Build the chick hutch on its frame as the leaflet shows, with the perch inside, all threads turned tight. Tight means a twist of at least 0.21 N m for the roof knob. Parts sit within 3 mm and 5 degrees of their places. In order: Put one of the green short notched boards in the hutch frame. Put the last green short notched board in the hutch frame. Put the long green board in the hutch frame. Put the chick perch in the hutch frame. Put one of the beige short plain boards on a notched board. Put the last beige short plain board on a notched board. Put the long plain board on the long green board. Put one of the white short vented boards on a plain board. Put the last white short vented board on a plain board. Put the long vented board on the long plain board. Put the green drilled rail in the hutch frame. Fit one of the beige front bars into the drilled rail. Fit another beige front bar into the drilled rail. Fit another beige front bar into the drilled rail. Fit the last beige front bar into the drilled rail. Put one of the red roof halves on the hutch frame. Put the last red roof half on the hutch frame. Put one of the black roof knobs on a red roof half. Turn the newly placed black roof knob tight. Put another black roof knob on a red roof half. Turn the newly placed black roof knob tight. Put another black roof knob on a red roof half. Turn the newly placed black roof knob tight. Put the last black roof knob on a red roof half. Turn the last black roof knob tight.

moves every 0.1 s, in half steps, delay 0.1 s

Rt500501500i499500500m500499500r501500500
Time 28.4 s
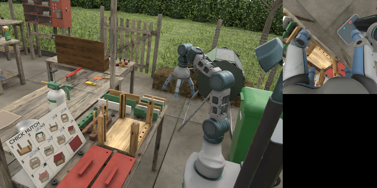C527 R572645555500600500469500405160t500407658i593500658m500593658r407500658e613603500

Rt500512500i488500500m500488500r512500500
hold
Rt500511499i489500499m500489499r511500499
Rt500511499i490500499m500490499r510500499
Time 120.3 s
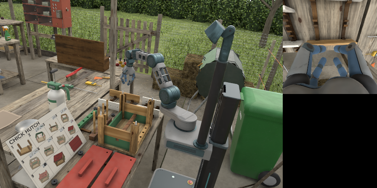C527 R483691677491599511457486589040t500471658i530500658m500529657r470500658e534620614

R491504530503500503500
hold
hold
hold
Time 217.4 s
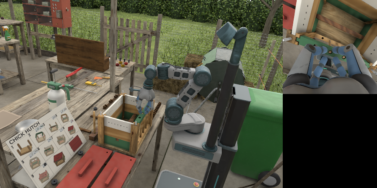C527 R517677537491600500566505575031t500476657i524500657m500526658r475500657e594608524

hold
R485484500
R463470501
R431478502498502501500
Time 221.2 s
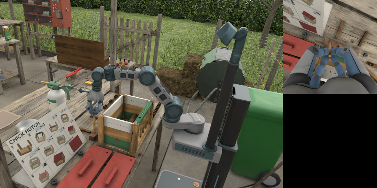C527 R439688540488599500568508572011t500485658i515500658m500516658r484500658e518618537

Rt500522485i468500476m500466475r532500476
R500498500t500522486i468500476m500466475r533500476
R500486500t500522485i467500475m500465474r533500475
R500472500
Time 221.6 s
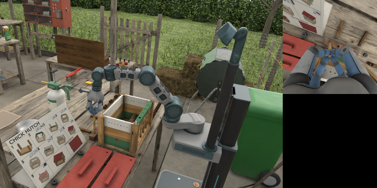C527 R439687540488599500569508572007t500487656i513500656m500513657r487500656e518618537

R500458500m500465473
R500450500i467500475
R501458502
R501472502
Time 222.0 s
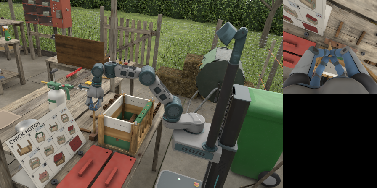C527 R439679540488599500569508572007t500487656i513500656m500513657r487500656e518618538

R500488500
hold
hold
hold
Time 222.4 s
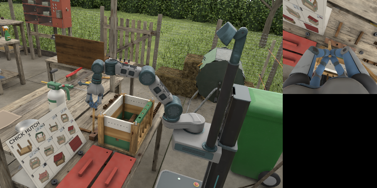C527 R439676540488599500568508572007t500487656i513500656m500513657r487500656e518618538

hold
R508476499
R518450496500498500500
R532420494502496504500
R541398493501494508500e546462510
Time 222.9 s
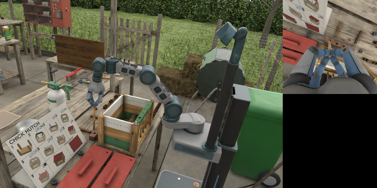C527 R441671539488599500568508573007t500487656i513500656m500513657r487500656e520617539

R547386488501494513500e556458517
R549386491501494517500e558462513
R552388488502494514500t500521486r534500474e551472506
R559392485501494508500
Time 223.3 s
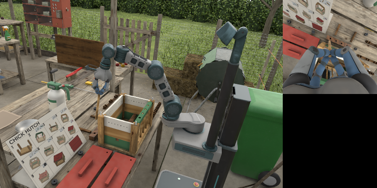C527 R450647538478598500564514576007t500487656i513500656m500513657r487500656e531608540

R576410484501492502500
R594432480501492497500
R611458475499494494500
R619482471500494491500
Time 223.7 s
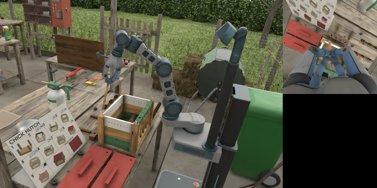C527 R466627534475597500559515579007t500487656i513500656m500513657r487500656e542604540

R622498474501492488500
R622504474501494488500
R619510473499494487500
R613514474501494487500e577508512
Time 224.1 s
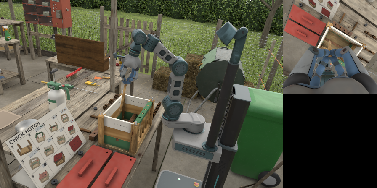C527 R492625528480598500556512582007t500487656i513500656m500513657r487500656e564600539

R588516481502496484500
R560516487500496485500
R529512491500498489500
hold
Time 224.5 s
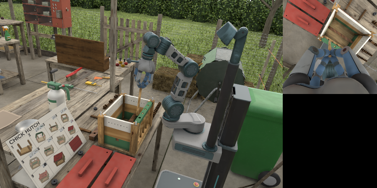C527 R512628524489599499554506584007t500487656i513500656m500513657r487500656e577602541

R500502500
hold
hold
hold
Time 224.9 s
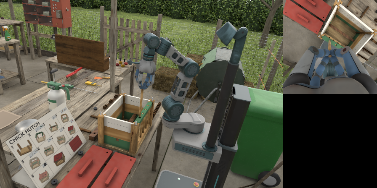C527 R513629523491600499554505584007t500487656i513500656m500513657r487500656e577602541

hold
R501502502
R500506504499500498500
R500508504
R499510503
R500512500
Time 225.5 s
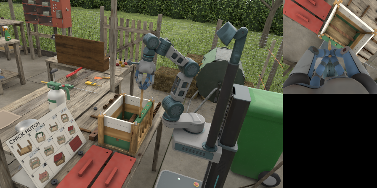C527 R513630524492600499554505584007t500487656i513500656m500513657r487500656e578602541

R500512500
R500512500
hold
Rt500521487i466500474
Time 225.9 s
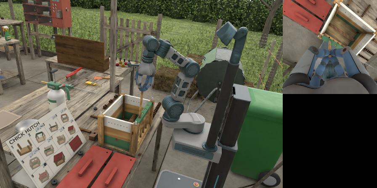C527 R513633524492600499554505584007t500487656i513500656m500513657r487500656e579602541

R500500500
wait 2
R500514500
R500534500
R500554500
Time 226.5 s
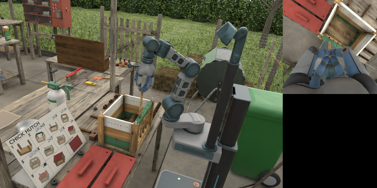C527 R513634524492600499554505584007t500487656i513500656m500513657r487500656e580603542

R500570500
R502578499
R501576502
R500564500e525506438
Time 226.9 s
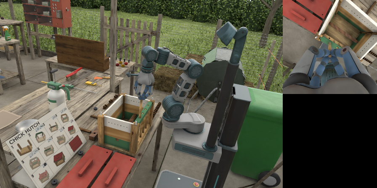C527 R513649524492600499554505584007t500487656i513500656m500513657r487500656e585604542

R501550497e523502409
R503540497e519500419
R503534501e513498450
R502542504e508500479
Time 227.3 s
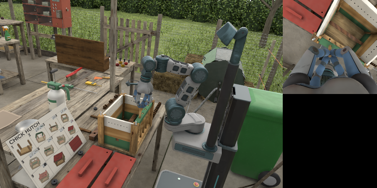C527 R513661523492600499554505584007t500487656i513500656m500513657r487500656e589605527

R501558502e506500493
R500564500
R500550500
R500534500
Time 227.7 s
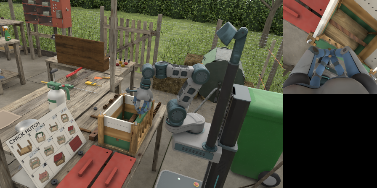C527 R513673524492600499554505584007t500487656i513500656m500513657r487500656e590605524

R500524500
R500516500
Rt500520488m500464472r534500473
hold
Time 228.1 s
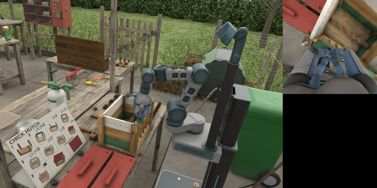C527 R513679524492600499554505584007t500487656i513500656m500513657r487500656e589604524

R500500500
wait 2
Rt500512494i480500488m500479487r521500487
Rt500501499i498500499m500498499r502500499
Rt500498500i502500500m500502500r498500500
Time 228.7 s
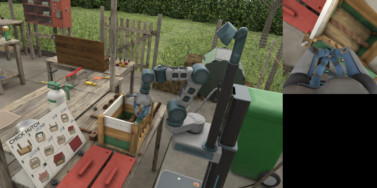C527 R513679524492600499554505584008t500487656i513500656m500513657r487500656e590604524

Rt500496500i504500500m500504500r496500500
Rt500493500i507500500m500508500r493500500
Rt500491500i508500500m500509500r492500500
Rt500494501i506500501m500510501
